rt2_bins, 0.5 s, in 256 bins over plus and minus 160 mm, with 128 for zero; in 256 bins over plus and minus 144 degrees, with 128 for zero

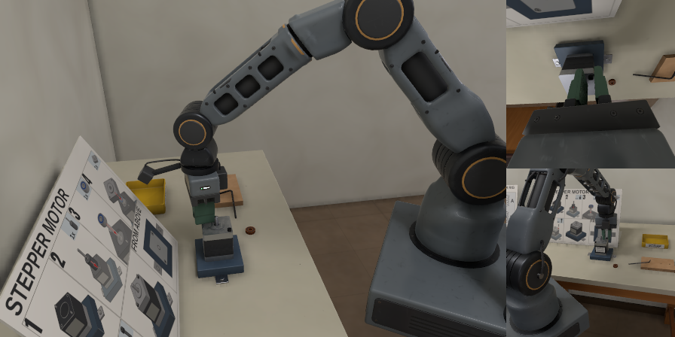R 513 158 100, 0 0 -100, 65 -76 0, 15. Base. Camera 138 733 560, 37 -80 -47, -91 -42 -1

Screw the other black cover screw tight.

0 128 128 128 128 128 185 215 128 128 128
